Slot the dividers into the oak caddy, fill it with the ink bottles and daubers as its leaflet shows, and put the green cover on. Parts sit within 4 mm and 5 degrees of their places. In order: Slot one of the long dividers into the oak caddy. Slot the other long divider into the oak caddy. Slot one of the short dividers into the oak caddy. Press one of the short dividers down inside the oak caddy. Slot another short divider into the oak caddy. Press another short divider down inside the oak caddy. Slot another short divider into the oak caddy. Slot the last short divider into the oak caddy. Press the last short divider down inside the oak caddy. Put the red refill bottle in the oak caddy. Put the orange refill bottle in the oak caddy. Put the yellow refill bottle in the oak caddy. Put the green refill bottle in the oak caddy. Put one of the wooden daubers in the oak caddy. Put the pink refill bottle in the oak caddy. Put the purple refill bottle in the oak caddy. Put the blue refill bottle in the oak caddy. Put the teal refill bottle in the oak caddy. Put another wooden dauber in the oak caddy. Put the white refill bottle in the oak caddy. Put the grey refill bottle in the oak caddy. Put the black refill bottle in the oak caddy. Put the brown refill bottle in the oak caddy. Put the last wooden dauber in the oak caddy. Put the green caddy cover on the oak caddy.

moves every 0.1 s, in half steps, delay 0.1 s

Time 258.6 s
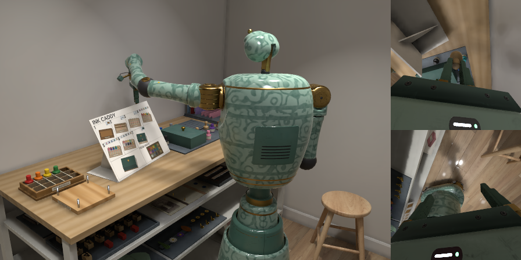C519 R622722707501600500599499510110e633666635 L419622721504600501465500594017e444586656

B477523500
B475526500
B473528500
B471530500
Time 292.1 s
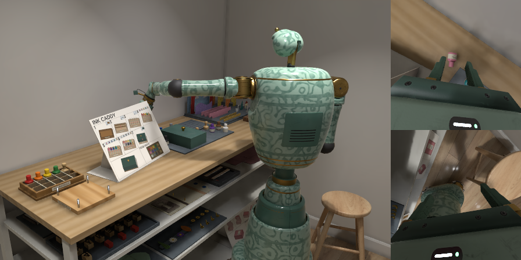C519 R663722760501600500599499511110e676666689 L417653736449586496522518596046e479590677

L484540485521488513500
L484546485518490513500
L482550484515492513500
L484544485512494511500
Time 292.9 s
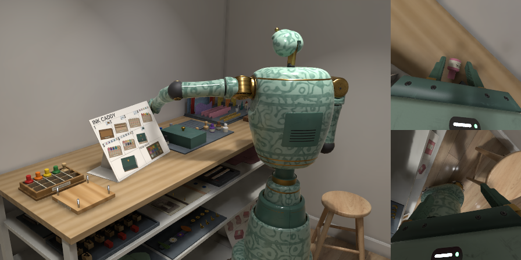C519 R663722760501600500599499511110e676666689 L410670731436577506509500600046e480593674

hold
hold
hold
L499506499
L499514499
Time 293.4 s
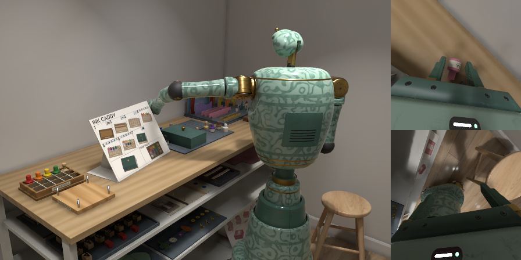C519 R663722760501600500599499511110e676666689 L410671731436576506509500600046e480593675

L499520499
L500524500
L500528500
L500528500
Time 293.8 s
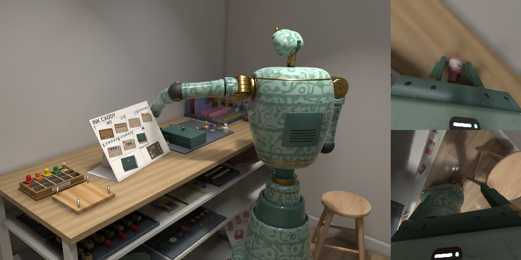C519 R663722760501600500599499511110e676666689 L410677731436576506509500600046e480595678

L500520500
L501512501
L501506499
hold
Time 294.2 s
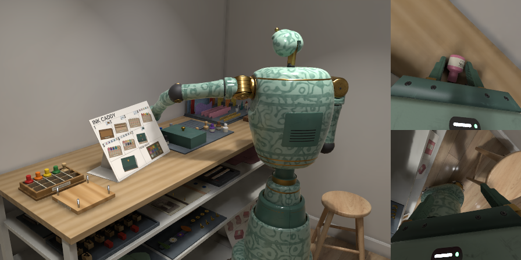C519 R663722760501600500599499511110e676666689 L410680731436576506509500600046e480597679

L501500499500500500460
L500500500500500500460
L499500501501500499467
hold
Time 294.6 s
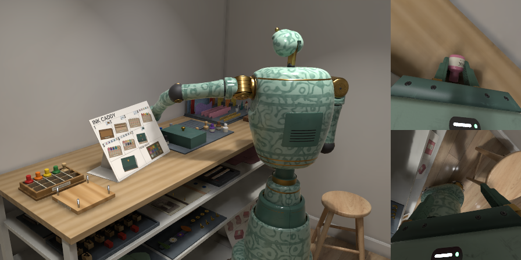C519 R663722760501600500599499511110e676666689 L410680731436576506509500600032e480597679

L500496500500500500500
L500486500
L501470501
L506456505
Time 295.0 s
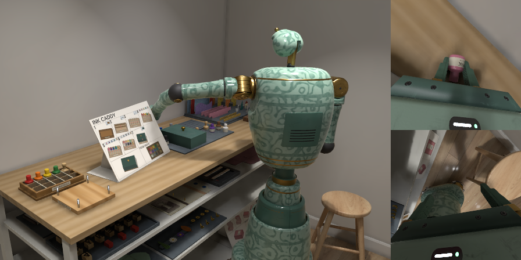C519 R663722760501600500599499511110e676666689 L410677731436576506509500600032e480595678

L513440512
L519418517499498499500
L535414521498494493500
L558426519499488483500
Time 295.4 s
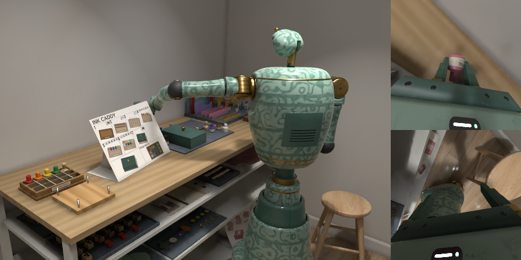C519 R663722760501600500599499511110e676666689 L414661734437578505508500600032e480591673

L573448514497482476500
L581472508497478470500
L588486506497478468500
L591492506498478466500
